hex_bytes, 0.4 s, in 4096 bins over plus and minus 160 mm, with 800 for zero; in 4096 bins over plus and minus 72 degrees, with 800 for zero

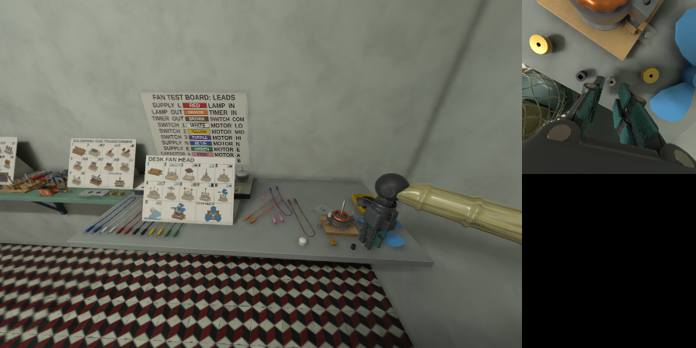R 405 513 463, 0 100 0, 98 0 21, 26. Base. Camera 558, 0 46 89, 100 0 0

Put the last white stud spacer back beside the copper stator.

7F67F88DC800800800C45800800800
